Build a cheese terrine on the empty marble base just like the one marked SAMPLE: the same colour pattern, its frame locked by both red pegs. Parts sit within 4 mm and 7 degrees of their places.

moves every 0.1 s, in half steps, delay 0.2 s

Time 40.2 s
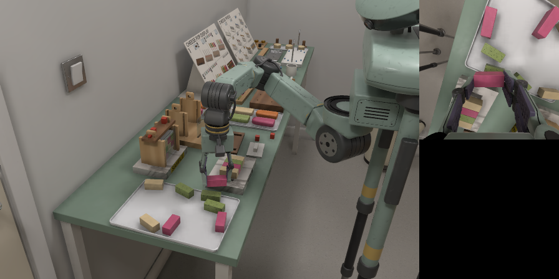C529 R505651477500600499400500497055e547603556

R538500597501528498500e615496544
R538504597500528500500e621484529
R538508597501528498500e619496525
R533508580501524498500
R522508558503518499500
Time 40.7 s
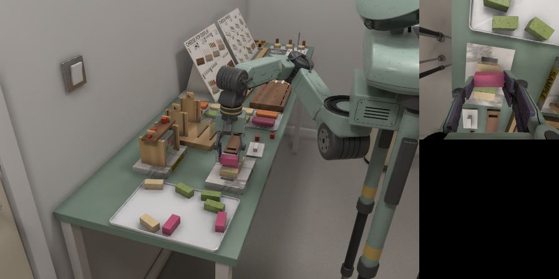C529 R514650500500600499402500521055e572603565

R513504535502510501500
R506502515
hold
R500500500501500498500
hold
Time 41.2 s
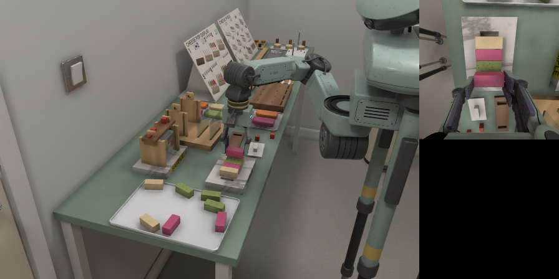C529 R519652512499600500405500532055e588606568

hold
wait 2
R500506504
R502510505501502498500
R503510504
R501508503500500500500
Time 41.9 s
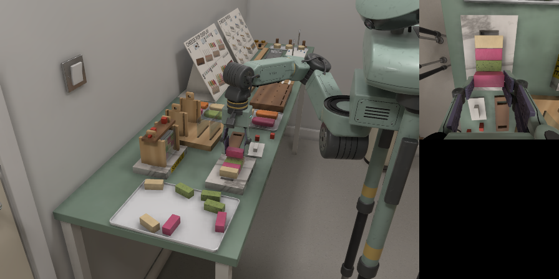C529 R519653512501600500406501533055e588606568

hold
R500502500
hold
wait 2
R500500500500500500513
hold
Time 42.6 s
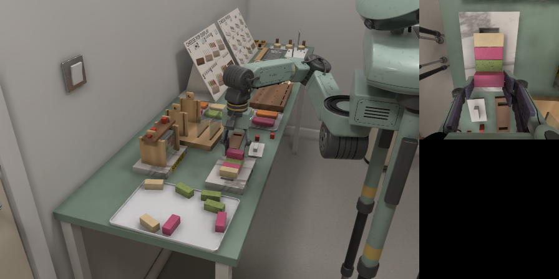C529 R519654512501600500406501533055e589607568

hold
hold
hold
hold
R500490500
R498472499
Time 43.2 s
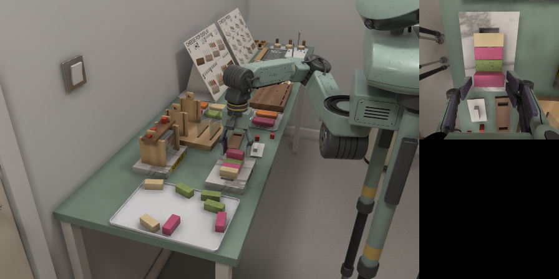C529 R519654512501600500406501533069e589607568

R478464490500498500500
R445468476500492500500
R418482466500488500500
R410500461500488500500
R406512459500488500500
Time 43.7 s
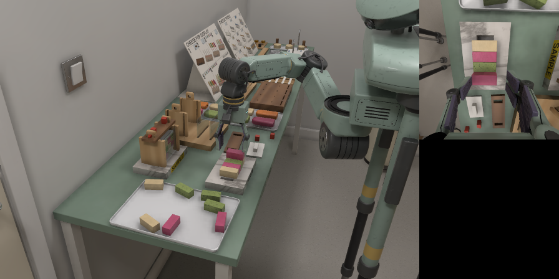C529 R511647509501600500404501529069e576602566

R406518459499488502500
R406518459501488503500
R408518460501488503500
R408520460501488503500
R406522459499488502500
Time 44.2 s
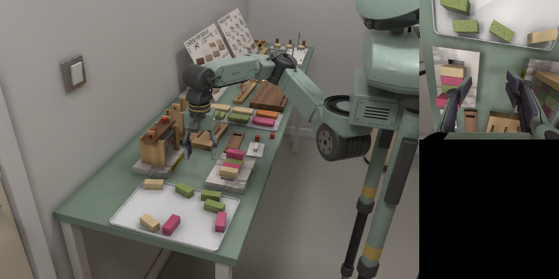C529 R489650499501600500402501519069e555601559

R406522459499488502500
R410524461500488504500
R424522467500490504500
R445518476499494502500
R468512487499496502500
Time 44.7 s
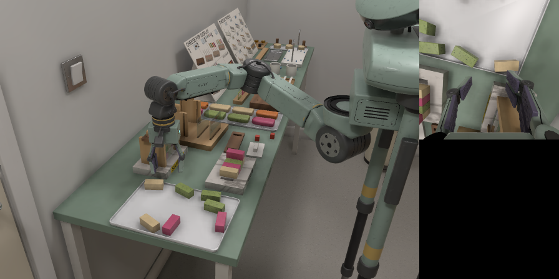C529 R464656488501600500400501508069e532604546

R485506494
hold
hold
hold
hold
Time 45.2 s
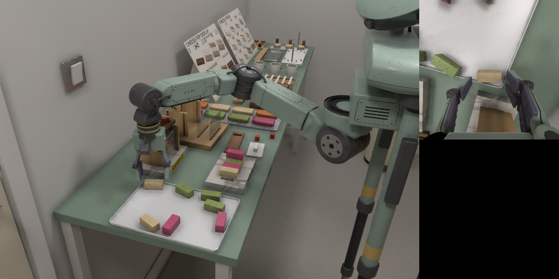C529 R456658485500600500400500504069e526606540

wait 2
R500514500
R500528500
R500534500
R500530500
R500516500
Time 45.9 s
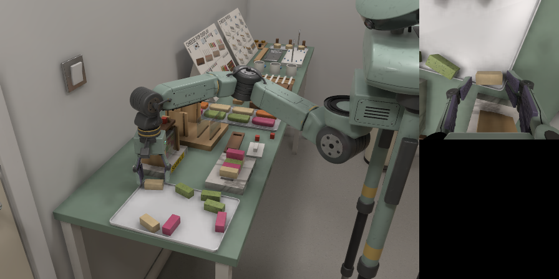C529 R456663485500600499400500505069e526608541

R500506500
hold
hold
R500498500500500500485
hold
R500500500
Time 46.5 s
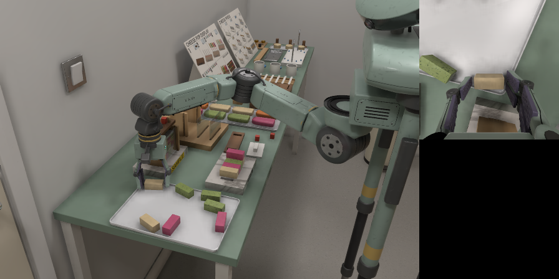C529 R456665485500600499400500505069e526609541

hold
hold
hold
R500498500
R502484501
R508466502500502500500
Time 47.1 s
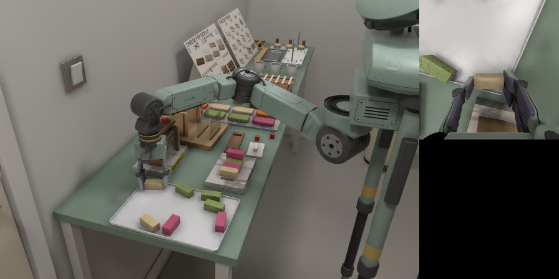C529 R456665485500600499400500505055e526609541

R539458512500506500500
R574458523500510500500
R594464529500512500500
R598470529500514500500
R603478530501514498500
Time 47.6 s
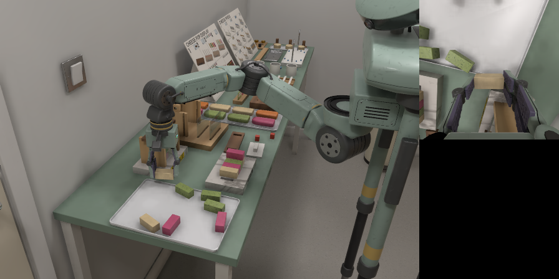C529 R469655489499600500401499511055e537604549

R606486532501514498500
R603494532499514497500
R603500532499514497500
R604502531499514497500
R599500528499514497500
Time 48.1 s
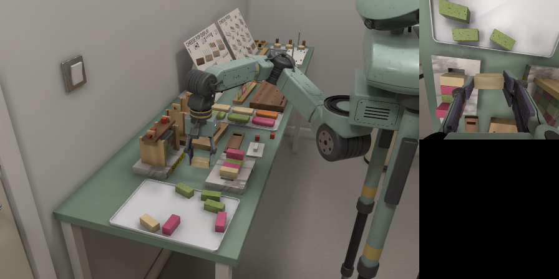C529 R494652496499600500403499523055e555601559

R577500522499512497500
R553500516499508497500
R529502509
hold
hold
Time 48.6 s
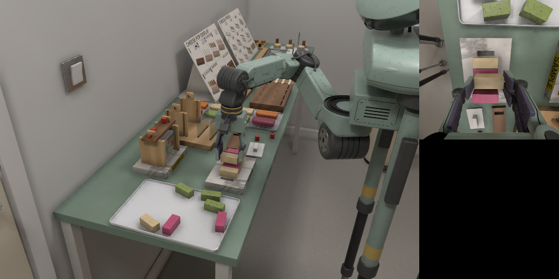C529 R514652502499600500405499532055e577602566

hold
hold
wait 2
R504504509
R508506518
R509506517
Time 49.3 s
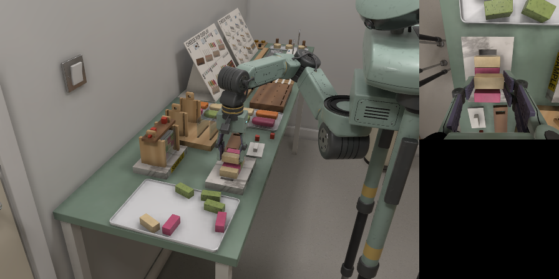C529 R515652503500600500405500532055e579602566

R504506509
R503504504
R503502502
R503502499
hold
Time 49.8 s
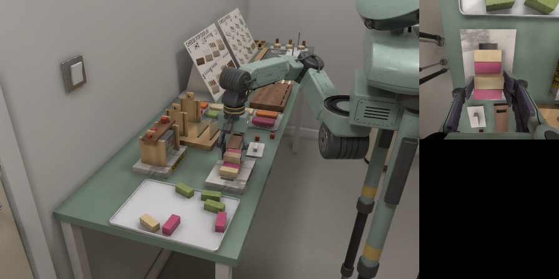C529 R516654506500600500405500532055e582604567

R500502500
hold
hold
hold
R500502500500500500513
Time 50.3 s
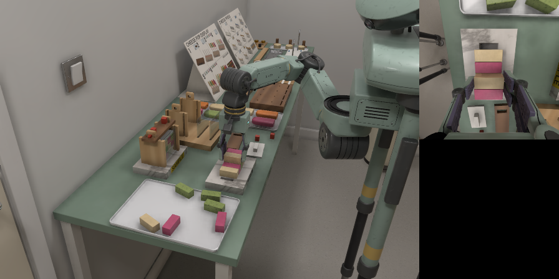C529 R517654506500600500405500532055e582604567

hold
hold
hold
hold
hold
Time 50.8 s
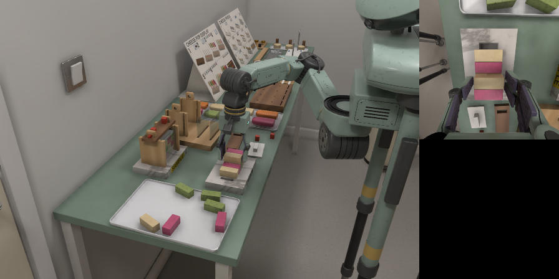C529 R517654506500600500405500532069e582604567

R500496500
R500482500
R498466495
R486466472500498500500
R471478445500494500500
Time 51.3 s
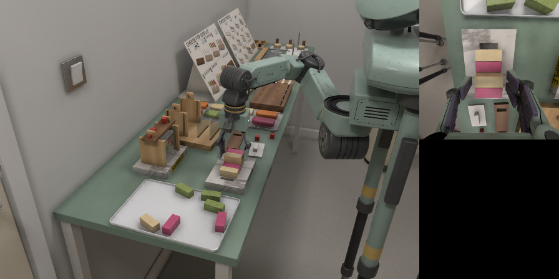C529 R517650505500600500405500532069e582602567

R463498427500492500500
R460516423500492500500
R462524424500492500500
R462528424500492500500
R461530426499494502500
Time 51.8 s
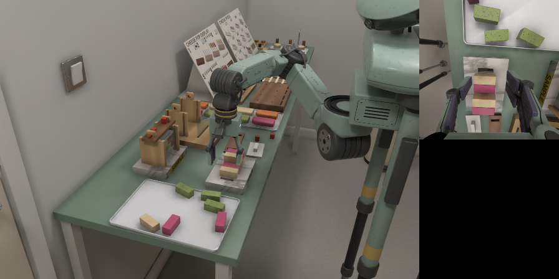C529 R508650489500600500404500527069e565597562

R464530429499494502500
R475524447499494502500
R485518466
R491510483
hold
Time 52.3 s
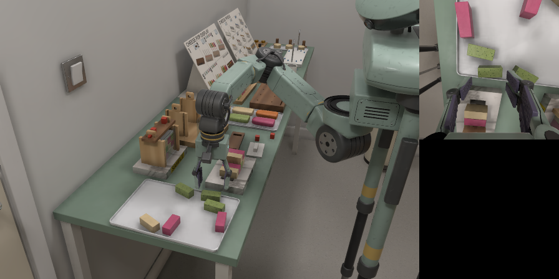C529 R500657472500600501402500521069e544596551

R500502500
hold
hold
hold
hold
R500512500
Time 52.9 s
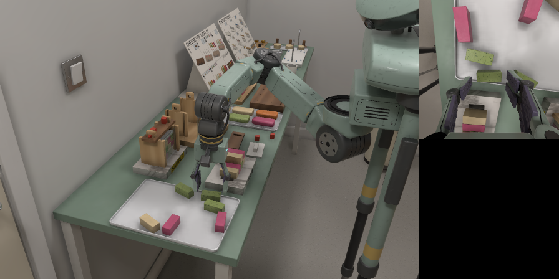C529 R499658471500600500402500521069e542596550

R500526500
R500532500
R500530500
R502518501
hold
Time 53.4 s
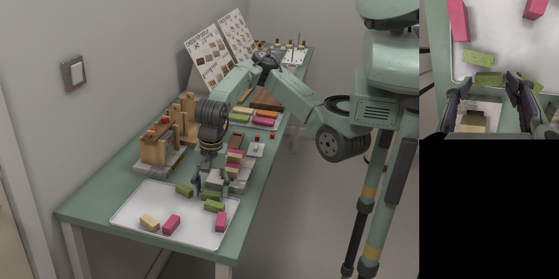C529 R499664471500600500402500521069e541598550

R500500500
hold
R500500500500500500485
hold
R500500500
hold
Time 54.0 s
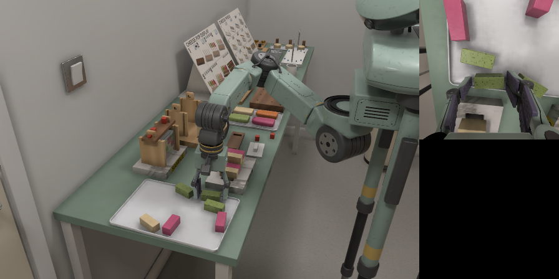C529 R499665471500600500402500521064e541599551

hold
hold
R500498500
R500484500
R503468506
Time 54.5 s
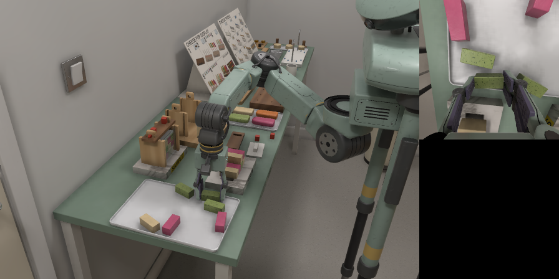C529 R499665471500600500402500521055e541599551

R516460529500504500500
R529460555500506500500
R537464569500508500500
R539470574500510500500
R537480573501510498500e582514539
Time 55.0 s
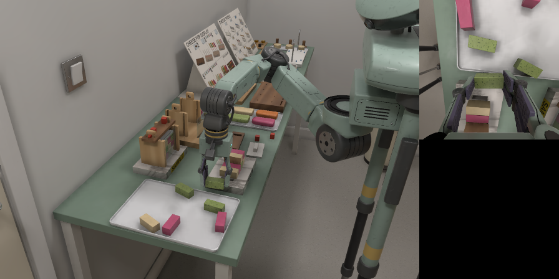C529 R503656479499600500403499524055e549596554

R535486568499510497500
R526494551
R518498533501504498500
R509500517
hold
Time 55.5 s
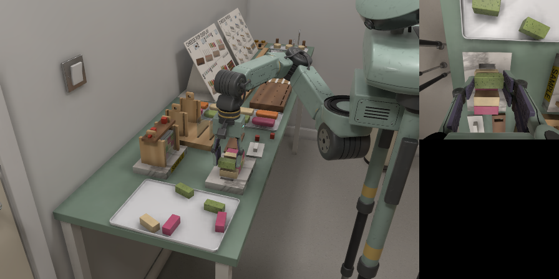C529 R513652496500600499405500532055e572600564

hold
hold
hold
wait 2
R503504511
R507508520
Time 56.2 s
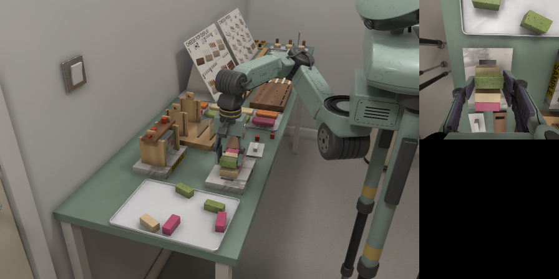C529 R513652497500600500405500532055e572600564

R506508517
R504506509
R503504504
R504502500
R504502500
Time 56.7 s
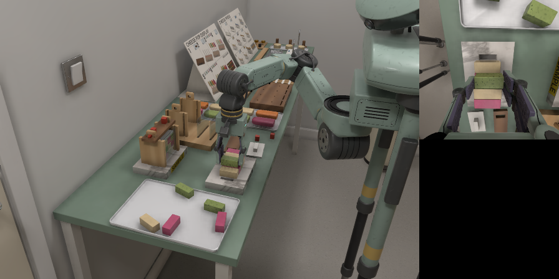C529 R514654500500600500405500532055e576602566

hold
R500502500
hold
hold
R500500500502500501514
hold
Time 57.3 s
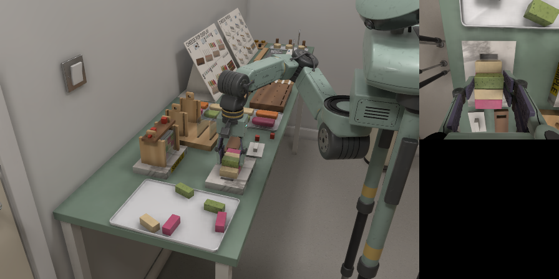C529 R515654500500600500405500532055e576602566

hold
hold
R500498500
R498482499498502499500
R495466493500506500500
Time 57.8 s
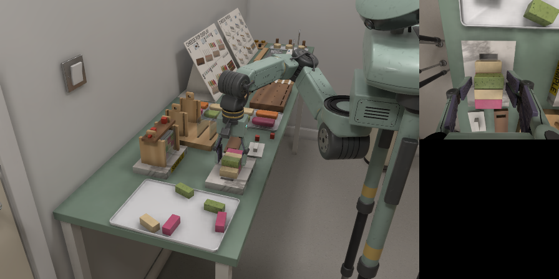C529 R515654500500600501405499532069e576601566

R476464466500528500500
R455474433500552500500
R441490417500566500500e399462455
R439506413500570500500e385498456
R439516413500570500500e387512453
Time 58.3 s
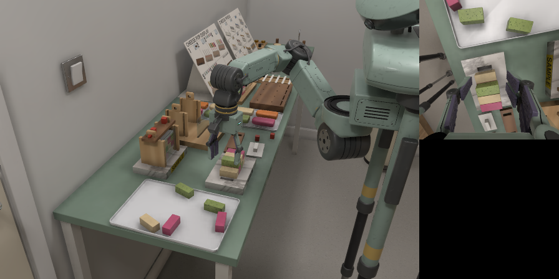C529 R508647490500600501417500556069e568593561

R439518413499570502500e392518447
R439518413499570502500e404514442
R440520411499570502500e407520437
R440520411499570502500e417512431
R439520413499570502500e430496424
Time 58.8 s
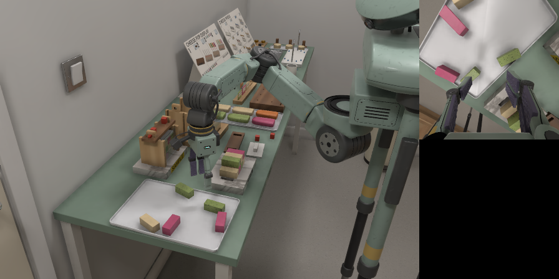C529 R491651467501600501469500595069e539594547

R440522414501570503500e438494422
R443524418501566503500e436524426
R454522435499552502500e452530443
R470518460499534502500e474514465
R484508480498518503500
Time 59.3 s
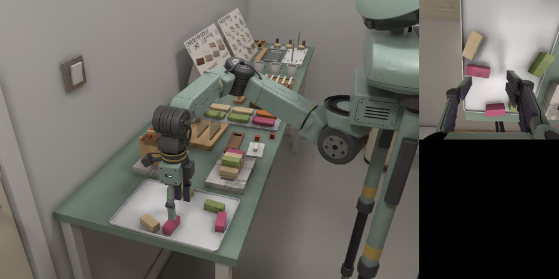C529 R475657443501600501534499594069e516598523

R495504493
hold
hold
hold
hold
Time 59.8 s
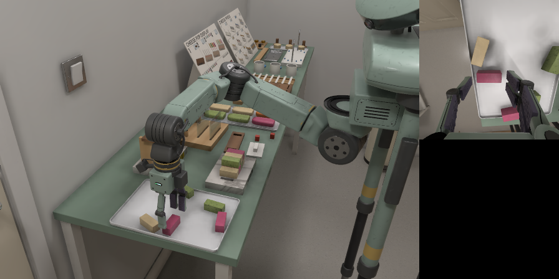C529 R473658440500600500541500591069e515599520

hold
R500512500
R500526500
R500532500
R500528500
R503518499
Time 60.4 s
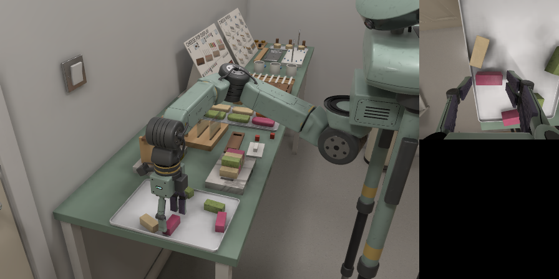C529 R473662440500600500541500591069e514600521

hold
hold
hold
R500498500500500500484
hold
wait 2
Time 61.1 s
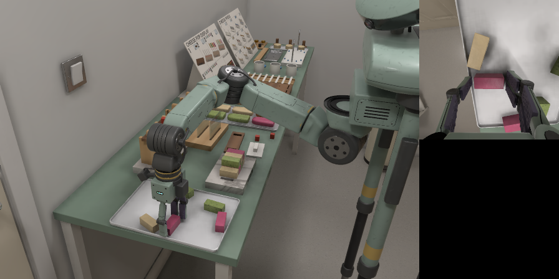C529 R473665440500600500541500591068e514601521

hold
hold
R499492502
R499476502
R514464517500484500500
